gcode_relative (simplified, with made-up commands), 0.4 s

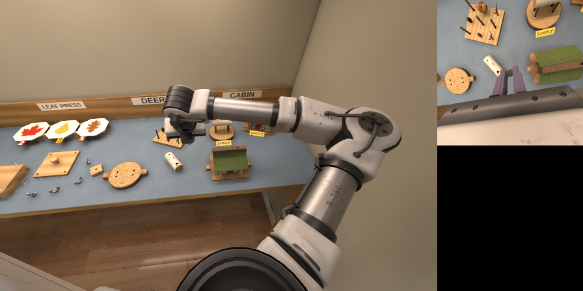R 639 249 168, 39 19 -90, 43 -90 -1, 13. Base. Camera 246 24 603, 66 20 -73, 29 -96 0

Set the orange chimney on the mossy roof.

G91 G1 X32.3 Y-89.6 Z-1.6 A0.1 B-0.1 C-8.2 S7.4
